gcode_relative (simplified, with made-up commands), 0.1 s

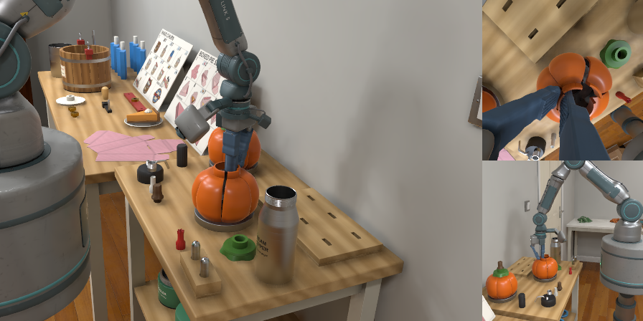R 522 125 128, -1 1 -100, -82 -57 0, 7. Base. Camera 129 -902 622, 34 85 -40, 93 -35 5

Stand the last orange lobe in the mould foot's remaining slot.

G91 G1 X-0.1 Y0.6 Z-0.8 A-0.1 B0.2 C0.0 S46.8
